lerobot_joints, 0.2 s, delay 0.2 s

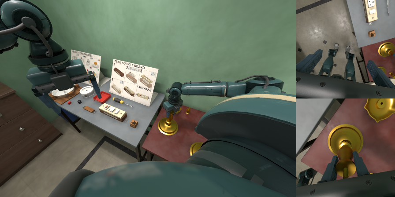R joints 41 76 -66 107 72 -71 37, 368 -395 142, 0 0 -100, -9 -100 0, 36. L joints 107 17 -86 94 -73 98 -102, 417 14 442, 0 0 -100, 0 -100 0, 110. Torso joints 479. Base. Camera 99 -45 672, 61 -40 -68, -54 -84 0
{"right_j1.pos": 41.4, "right_j2.pos": 76.3, "right_j3.pos": -65.6, "right_j4.pos": 107.4, "right_j5.pos": 72.3, "right_j6.pos": -71.4, "right_j7.pos": 36.7, "right_grip.pos": 32, "left_j1.pos": 107.3, "left_j2.pos": 17.0, "left_j3.pos": -86.2, "left_j4.pos": 93.8, "left_j5.pos": -72.8, "left_j6.pos": 97.5, "left_j7.pos": -101.5, "left_grip.pos": 100, "t1.pos": 479.2, "forward.pos": 0.0, "left.pos": 0.0, "turn_left.pos": 0.0}

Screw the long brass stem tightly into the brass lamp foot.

{"right_j1.pos": 38.3, "right_j2.pos": 76.0, "right_j3.pos": -62.0, "right_j4.pos": 107.5, "right_j5.pos": 71.9, "right_j6.pos": -72.3, "right_j7.pos": 89.1, "right_grip.pos": 20, "left_j1.pos": 107.3, "left_j2.pos": 17.1, "left_j3.pos": -86.2, "left_j4.pos": 93.9, "left_j5.pos": -72.8, "left_j6.pos": 97.5, "left_j7.pos": -101.5, "left_grip.pos": 100, "t1.pos": 479.2, "forward.pos": 0.0, "left.pos": 0.0, "turn_left.pos": 0.0}
